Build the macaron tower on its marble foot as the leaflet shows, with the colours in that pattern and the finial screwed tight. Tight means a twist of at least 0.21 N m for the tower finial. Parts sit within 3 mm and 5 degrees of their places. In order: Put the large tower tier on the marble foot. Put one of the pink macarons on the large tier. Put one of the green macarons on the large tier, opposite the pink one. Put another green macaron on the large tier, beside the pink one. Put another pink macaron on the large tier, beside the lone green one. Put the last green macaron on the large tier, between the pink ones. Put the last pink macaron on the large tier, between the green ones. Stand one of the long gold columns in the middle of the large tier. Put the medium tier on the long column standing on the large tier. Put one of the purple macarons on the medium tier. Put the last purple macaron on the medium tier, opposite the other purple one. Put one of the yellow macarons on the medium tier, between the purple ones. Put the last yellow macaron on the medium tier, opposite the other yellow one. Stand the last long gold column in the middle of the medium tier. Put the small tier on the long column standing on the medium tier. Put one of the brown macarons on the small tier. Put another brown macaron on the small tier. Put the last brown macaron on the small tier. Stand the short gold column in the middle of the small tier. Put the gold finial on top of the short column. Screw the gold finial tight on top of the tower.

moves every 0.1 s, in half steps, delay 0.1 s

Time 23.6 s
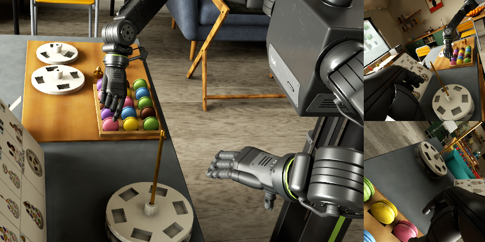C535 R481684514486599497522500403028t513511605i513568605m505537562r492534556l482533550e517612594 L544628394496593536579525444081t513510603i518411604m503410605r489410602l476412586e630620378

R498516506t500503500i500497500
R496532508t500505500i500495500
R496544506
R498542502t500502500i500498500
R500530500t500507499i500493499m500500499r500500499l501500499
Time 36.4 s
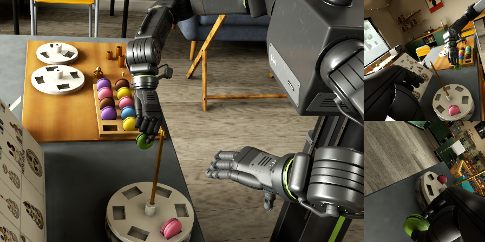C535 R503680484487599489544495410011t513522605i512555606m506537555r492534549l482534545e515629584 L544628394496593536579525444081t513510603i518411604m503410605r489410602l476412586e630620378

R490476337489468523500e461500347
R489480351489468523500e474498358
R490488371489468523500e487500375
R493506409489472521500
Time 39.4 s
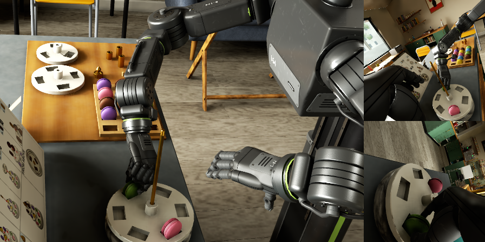C535 R501685449473593474567499426016t512519604i512559606m505536557r492535551l482534547e510635548 L544628394496593536579525444081t513510603i518411604m503410605r489410602l476412586e630620378

R502458536506518496500t500494500m500500504
R506462576510530495500t500497500m500500503r500500502l500499502
R507476621512540493500e498468610
R509490653514542493500l500500501
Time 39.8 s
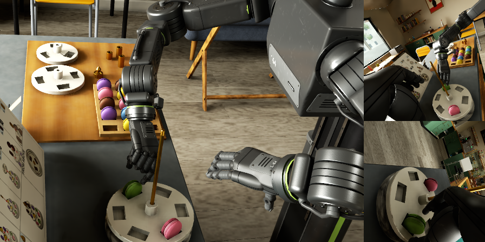C535 R501680455472594480558501419028t512511605i512568606m505536561r492535554l482533549e508632553 L544628394496593536579525444081t513510603i518411604m503410605r489410602l476412586e630620378

R508500669513540491500m500500501r500499501
R508504675513536489500
R506506677511532485500
R504506679509526482500r500500501
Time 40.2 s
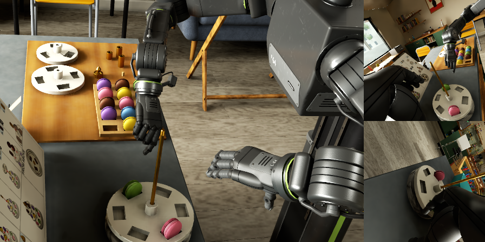C535 R502679482473596492539504408029t512511605i512568606m505536562r492534555l482533550e511628576 L544628394496593536579525444081t513510603i518411604m503410605r489410602l476412586e630620378

R502504678507520478500r500500501
R497502680506516474500
R495500680506512468500e586454613
R493498680502510462500
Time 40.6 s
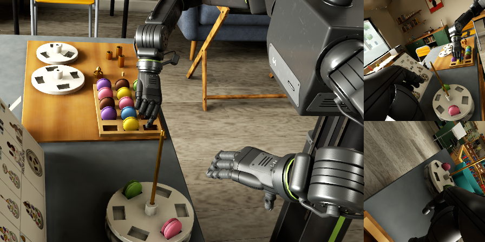C535 R502680510484599498529503404029t512511605i512568606m505536563r492534556l482533550e523624599 L544628394496593536579525444081t513510603i518411604m503410605r489410602l476412586e630620378

R490500672500508458500
R489504656499506454500
R489514626497506456500
R491526586498506460500
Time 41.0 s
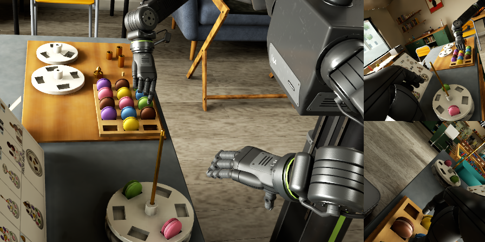C535 R501680537506600499525498403029t512511605i512568606m505536563r492534556l482533550e536618612 L544628394496593536579525444081t513510603i518411604m503410605r489410602l476412586e630620378

R493528550500506472500
R497520524
R499510510500502494500
hold
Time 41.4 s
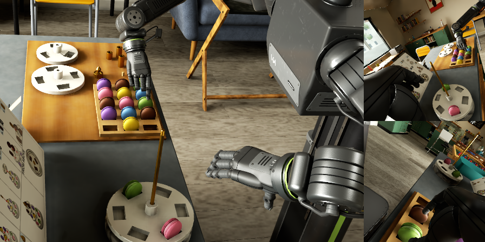C535 R500684545521598498521494402029t512511605i512568606m505536563r492534556l482533550e537619613 L543628394496593536579525444081t513510603i518411604m503410605r489410602l476412586e630620378

hold
hold
R500518500t500503500i500498500
R500534498500500498500t500505500i500495500
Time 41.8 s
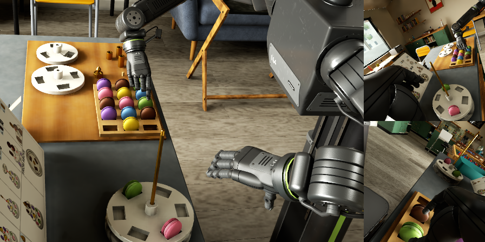C535 R500685545521598498521493402029t512511605i512568606m505536563r492534556l482533550e537620612 L544628394496593536579525444081t513510603i518411604m503410605r489410602l476412586e630620378

R500540496t500505500
R500534496t500505500i500494500
R502520498t500504500i500493500
R502510498t500504500i500493500
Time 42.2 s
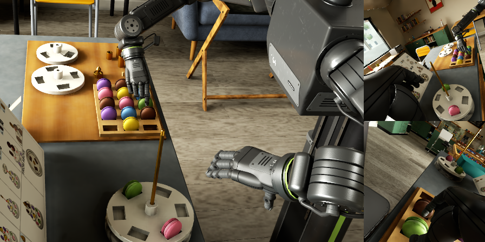C535 R500690545523597498521493402020t512516605i513562606m505536562r492534556l482533550e536622611 L544628394496593536579525444081t513510603i518411604m503410605r489410602l476412586e630620378

Rt500504500i500493500
Rt500505500i500493500
Rt500505500i501493500
R502496500t500501499i500497499
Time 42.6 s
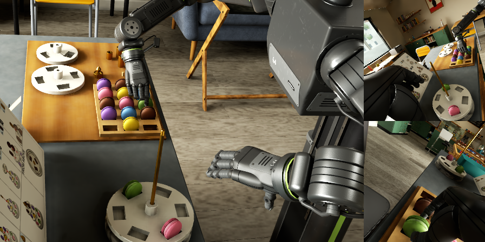C535 R500691544522597498521493402013t513520605i513555606m505536563r492534556l482533550e535623610 L544628394496593536579525444081t513510603i518411604m503410605r489410602l476412586e630620378

R502478500t500505499i501493498m500500499r500500499
R500456496t501509498i501491497m500500497r500500497l501500498
R494434474496500496500
R485422443494502492500t501510498m500500497e467486478
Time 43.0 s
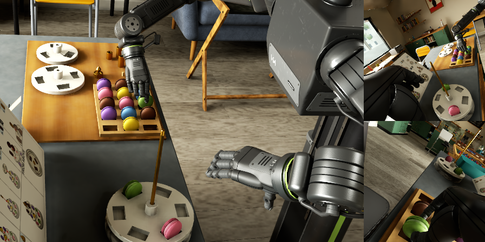C535 R500687544522597498521493402012t513520605i513553606m505536561r492534554l482533549e536622611 L544628394496593536579525444081t513510603i518411604m503410605r489410602l476412586e630620378

R476426402493502486500m500500497r500500498l500500498e443496453
R472438370493506484500r500500498e426508430
R473454348493508482500i501491498m500500497r500500498l500500498e421518413
R477464338495510482500e422520401
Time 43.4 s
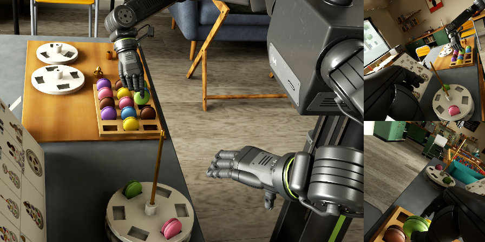C535 R496676528529595494519489402011t513521605i513553606m505537558r492534551l482533547e529621605 L544628394496593536579525444081t513510603i518411604m503410605r489410602l476412586e630620378

R484472335495512482500t501509498m500500497r500500498l500501498e426518393
R490478331497514484500e432516388
R496484329497518486500e441516384
R500488330499518488500e449514381
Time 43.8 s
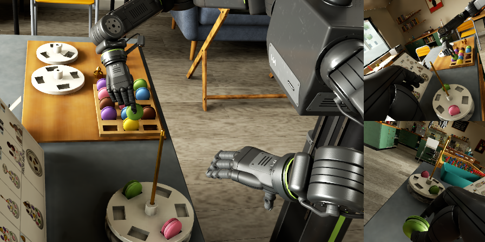C535 R493672502539592491511485402011t513521605i513553606m505537555r492534550l482534545e516624589 L544628394496593536579525444081t513510603i518411604m503410605r489410602l476412586e630620378

R504490330499520488500m500501500r500501499l500501499e457510377
R508494330501520488500e465508372
R514496331501522490500e474506370
R518500331503524490500e482504365
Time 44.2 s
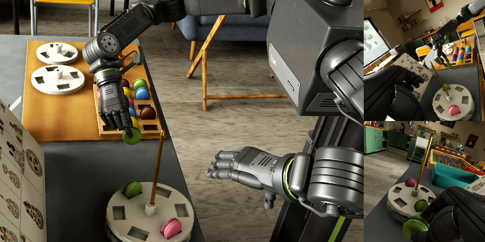C535 R494670474545589487500486401012t513521605i513553606m506537554r492535549l482535544e509625569 L544628394496593536579525444081t513510603i518411604m503410605r489410602l476412586e630620378

R522502331503526490500e492500363
R524506333504526492500e502500358
R528512335504528492500e512500356
R531518340504530492500e524502357
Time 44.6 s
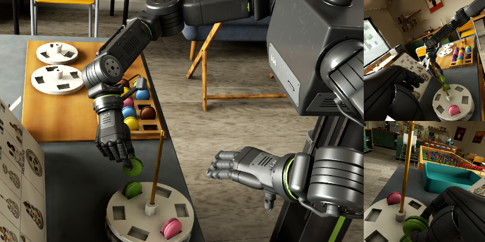C535 R497671447548586484487489402012t513521605i513553606m506537554r492535548l482535544e506626547 L544628394496593536579525444081t513510603i518411604m503410605r489410602l476412586e630620378

R533526356505532490500e534506368
R531534378503530490500e541512386
R523542415501526490500
R515544451500520492500
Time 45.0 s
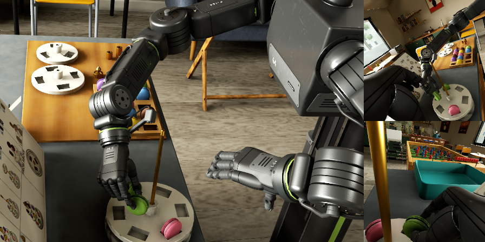C535 R502675424551583479471493405012t513521605i513553606m506537554r492535548l482535544e511626526 L544628394496593536579525444081t513510603i518411604m503410605r489410602l476412586e630620378

R507532480498514496500
R504518494
hold
R502502502
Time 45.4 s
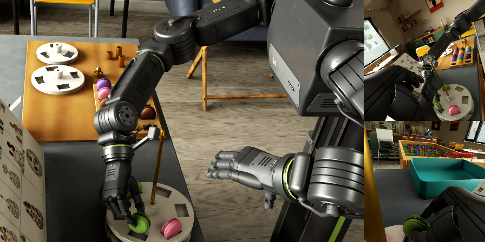C535 R503680419551582475464494407012t513521605i513553606m506537554r492535548l482535544e514629520 L544628394496593536579525444081t513510603i518411604m503410605r489410602l476412586e630620378

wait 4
R502498504
hold
R502498504
hold
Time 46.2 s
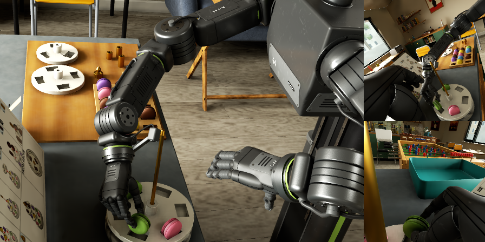C535 R503680419551582474464493407012t513521605i513553606m506537554r492535548l482535544e515630520 L544628394496593536579525444081t513510603i518411604m503410605r489410602l476412586e630620378

hold
R502512504500498500500t500507499i501492498r500501500
R504526504502496500500t500506499i501493498l500500501
R504530502i501494498m500500501r500500501
R502524502t500505499m500499502l501499502
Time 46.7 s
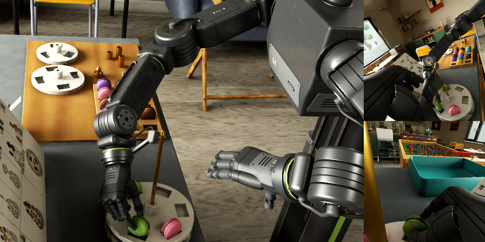C535 R503683419551582475465494407012t512520605i513553606m506537554r492535548l482535544e515631519 L544628394496593536579525444081t513510603i518411604m503410605r489410602l476412586e630620378

R502514502500498500500i501495499r500499502
Rm500500502
Rm500500502l500500501
Rr500500501l500500501
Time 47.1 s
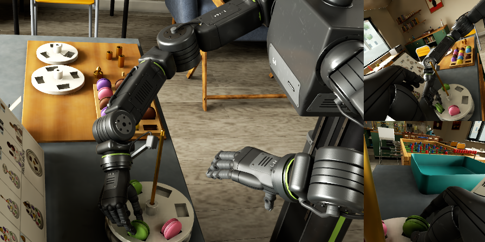C535 R503685419552582476466494406012t512520605i513553606m506537557r492534550l482534546e517633518 L544628394496593536579525444081t513510603i518411604m503410605r489410602l476412586e630620378

R502500502t500504499
hold
Ri500495498m500500501l500500501
hold
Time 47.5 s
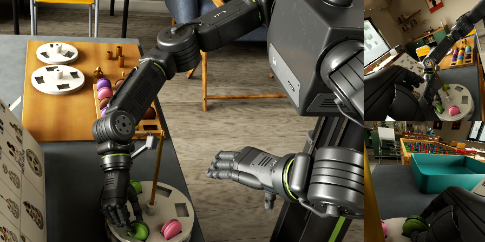C535 R503686419552582476466494406012t512520605i513553606m506537558r492535551l482534546e517633517 L544628394496593536579525444081t513510603i518411604m503410605r489410602l476412586e630620378

Rt500502500i500498500
Rt500501500i500500501m500500499l500500499
Rt500499500i500501500m500500499l500500499
Rt500498500i500501500
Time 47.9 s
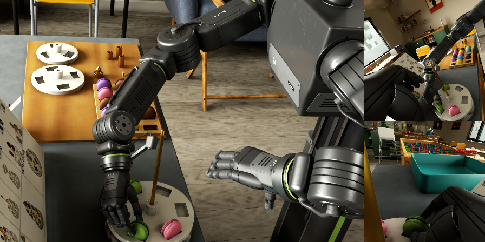C535 R503686419552582476466494406013t512520605i513554607m506537558r492535551l482534547e517633517 L544628394496593536579525444081t513510603i518411604m503410605r489410602l476412586e630620378

R502496504t500497500i500502500
R502492504t500497500i500503500
R502480506500498502500t500492500i500510499m500500502r500500502l500500501
R503462512502496504500t500490500i500513499l500499502
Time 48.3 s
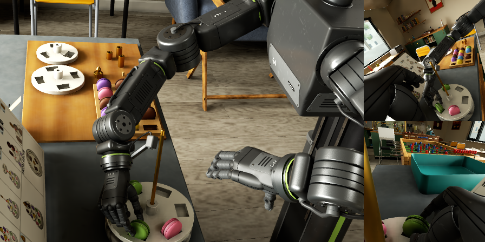C535 R503685419552582476466494406017t512517605i513556606m506537558r492535551l482534546e517633518 L544628394496593536579525444081t513510603i518411604m503410605r489410602l476412586e630620378

R502452538504492508500t500494500i500510499
R501452580505488512500t500499500m500500503r500500502l501499502e449454585
R499464624505484514500r500499502l500500502e445452623
R499476656507482514500r500500502
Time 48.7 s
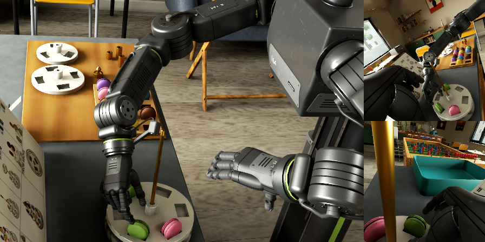C535 R503679426548585480470494405029t512510605i513568605m506536561r492534554l482533549e512628524 L544628394496593536579525444081t513510603i518411604m503410605r489410602l476412586e630620378

R496488672507482514500r500500501l500500501
R494494678507484514500
R491500680505484514500e497480656
R489500680505484514500e509482651
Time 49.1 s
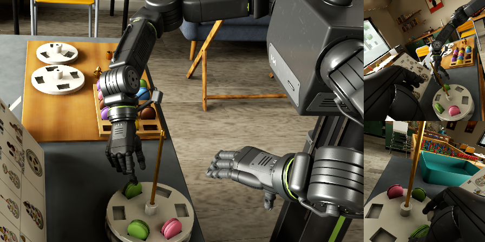C535 R501677453542590486479495402029t512511605i513568605m506537562r492534555l482533550e505622548 L544628394496593536579525444081t513510603i518411604m503410605r489410602l476412586e630620378

R487502680505482514500e522486644
R485502679505482514500e534488640
R481502679503482514500e544492633
R479500679501482514500e555492629
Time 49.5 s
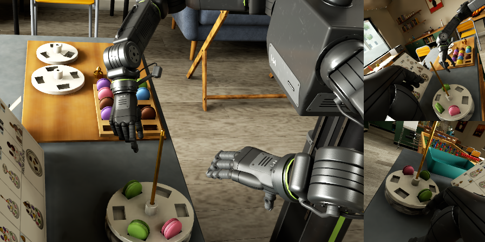C535 R498677481534593491488495401029t512511605i513568605m506537562r492534555l482533550e508619573 L544628394496593536579525444081t513510603i518411604m503410605r489410602l476412586e630620378

R478500677501480514500e561492620
R476502677501480516500e566490610
R472502677499478518500e568492598
R470504677499476518500e569488588
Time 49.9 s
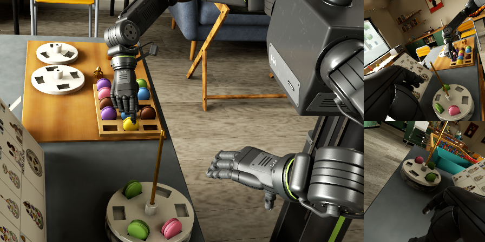C535 R494678509527596494498495400029t512511605i513568605m506537562r492534555l482533550e517618593 L544628394496593536579525444081t513510603i518411604m503410605r489410602l476412586e630620378

R470510669497474520500
R471516651497474522500
R479524621497474522500
R485532583497476520500
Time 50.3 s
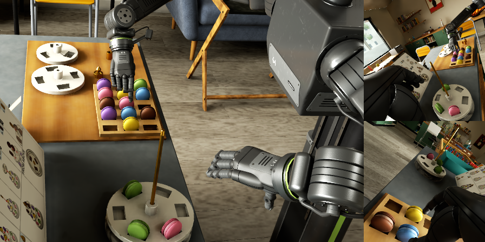C535 R489679534516599495512493401029t512511605i513568605m506537562r492534555l482533550e528617606 L544628394496593536579525444081t513510603i518411604m503410605r489410602l476412586e630620378

R491530550497482516500
R497522524
hold
hold
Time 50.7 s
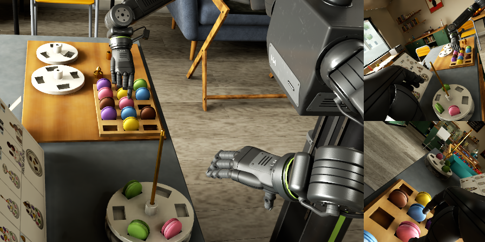C535 R487684542509599494521493403029t512511605i513568605m506537562r492534555l482533550e531618609 L544628394496593536579525444081t513510603i518411604m503410605r489410602l476412586e630620378

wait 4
R502500498
hold
hold
hold
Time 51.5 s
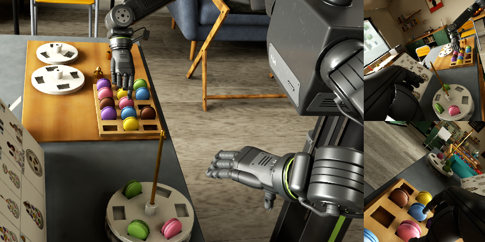C535 R487684542508600495522493403029t512511605i513568605m506537562r492534555l482533550e531618609 L544628394496593536579525444081t513510603i518411604m503410605r489410602l476412586e630620378

hold
R502518498500498500500t500505500i500495500
R502534498
R502542496t500505500i500495500
R500536498t500505500i500495500
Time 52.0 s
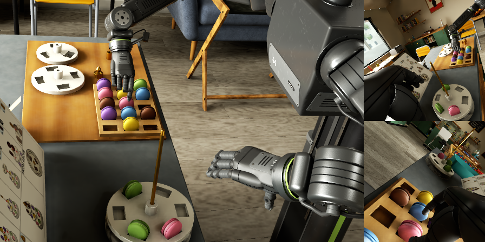C535 R487687542509599495522493403024t512514605i513565605m506537562r492534555l482533550e531619608 L544628394496593536579525444081t513510603i518411604m503410605r489410602l476412586e630620378

R502522498t500505500i500495500
Rt500505500i500496500
Rt500505500i500496500
R502500500t500506499i500496500
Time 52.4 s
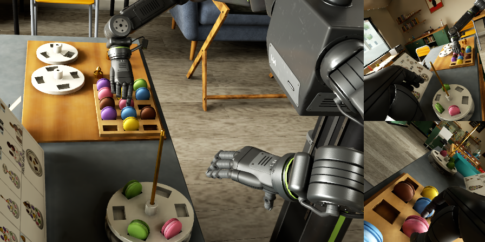C535 R487691541509599495522493403016t512519605i513559605m506537562r492534555l482533550e530621607 L544628394496593536579525444081t513510603i518411604m503410605r489410602l476412586e630620378

Ri500496500
R502496500t500500499i500495500
R502480500t500503499i500497499
R504458498t501508498i501493498m500500498r499500498l500500498e500478506
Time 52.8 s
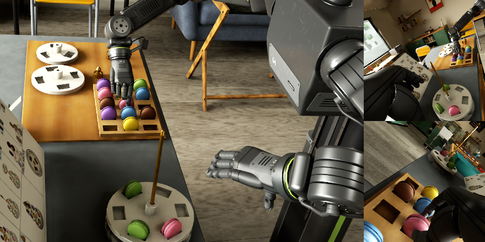C535 R487691541508600495522493403012t512522604i513556606m506537562r492534555l482533550e530621606 L544628394496593536579525444081t513510603i518411604m503410605r489410602l476412586e630620378

R509432479500502498500m500500497l501500498
R519416453500504496500r500500497
R533422416502504494500m500500497l501500498
R543438384502504494500m500500497r500500498
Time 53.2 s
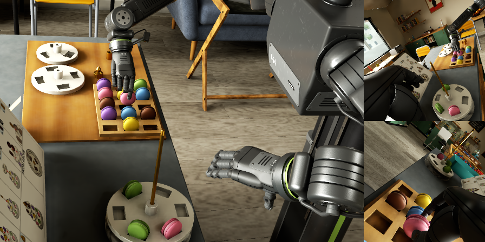C535 R488683538509599495522493403011t512523604i513555605m506537560r491534553l482533548e530618608 L544628394496593536579525444081t513510603i518411604m503410605r489410602l476412586e630620378

R552458361502504494500r500500498l500500498e451492453
R555472349500506494500m500500497r500500498l500500498
R555482345500510496500
R555488345498514496500r500501498l500501499
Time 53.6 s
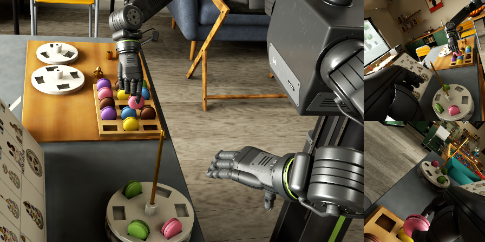C535 R495675518512599497519494402011t512523604i513555605m506537556r492534551l482533546e523616602 L544628394496593536579525444081t513510603i518411604m503410605r489410602l476412586e630620378

R555490345498516498500e437498406
R555492343498520500500
R551494343498524502500
R551498341496530504500m500501499r499501499l500501499
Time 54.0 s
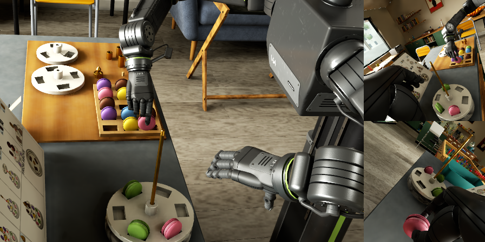C535 R503673493513599496511495401011t512523604i513555605m506537555r492535549l482534545e513616587 L544628394496593536579525444081t513510603i518411604m503410605r489410602l476412586e630620378

R549500343496536506500
R549504347496540508500
R542510360496544508500
R535518380496546508500
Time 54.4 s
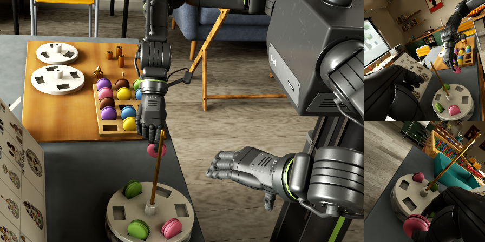C535 R511673468511599494493495400011t513523604i513555605m506538554r491536548l482535544e506616567 L544628394496593536579525444081t513510603i518411604m503410605r489410602l476412586e630620378

R525528413496540508500
R515534449496530506500
R507528476
hold
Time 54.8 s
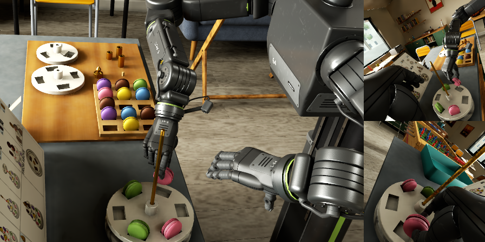C535 R515677452506599491472493404011t513523604i513555605m506538554r491536548l482535544e506624552 L544628394496593536579525444081t513510603i518411604m503410605r489410602l476412586e630620378

hold
hold
hold
hold
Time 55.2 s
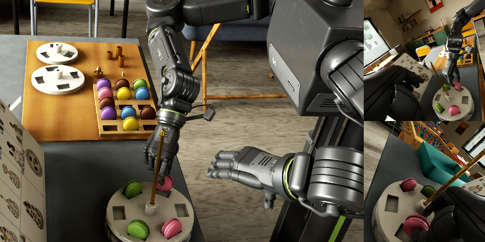C535 R516679451505599490469492405011t513523604i513555605m506538554r491536548l482535544e507627551 L544628394496593536579525444081t513510603i518411604m503410605r489410602l476412586e630620378

R502510504t500506499
R504520506498502502500t500505499i500496499m500500501
R504528506t500504499m500499502r500499501l500500501
R502526506i500497499
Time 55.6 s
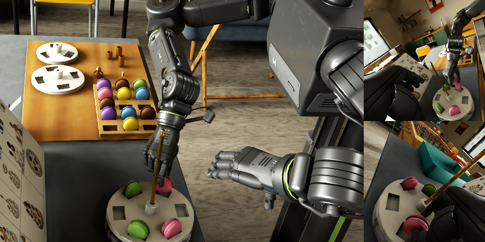C535 R516681451504599490469492405011t512523604i513556605m506538554r491536548l482535544e507628551 L544628394496593536579525444081t513510603i518411604m503410605r489410602l476412586e630620378

R502520504m500499502r500499502l500499502
R502514502t501503500
R502508502m499500502r500500502
Rl501500501
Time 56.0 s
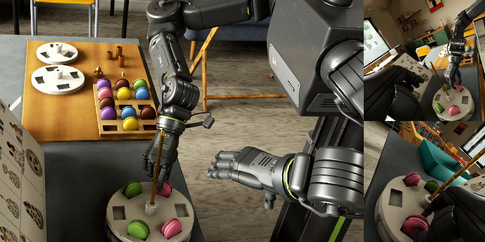C535 R516685451504599489468491406011t512522604i512556605m506536557r491534550l481534546e508630551 L544628394496593536579525444081t513510603i518411604m503410605r489410602l476412586e630620378

Rt500503500i501498500
hold
Rm500500501
hold
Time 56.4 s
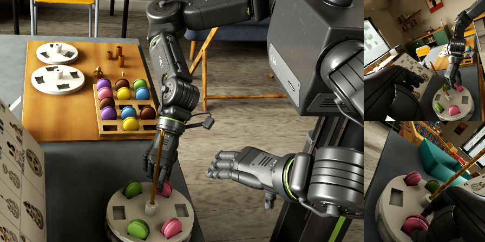C535 R516685451504599489468491406012t513522605i513556605m505536558r491535552l482534547e508631551 L544628394496593536579525444081t513510603i518411604m503410605r489410602l476412586e630620378

Rt500502500i500499500
R502500502500500498500t500500499i499500500m500500499
Rt500499500i500501500
R502500502500500500500t500498500i500502500
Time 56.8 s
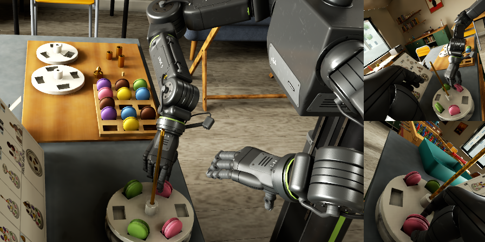C535 R516685451504599490468491406012t513521605i513556605m505536558r491535552l482534547e508631551 L544628394496593536579525444081t513510603i518411604m503410605r489410602l476412586e630620378

R502496502t500497500i500503500e498494498
R502492502t500497500i500503500e496490498
R502480504500498500500t500491500i500509500m500500502r500500502l500500501e494482500
R499464510500496500500m500500504l500499502e490468505
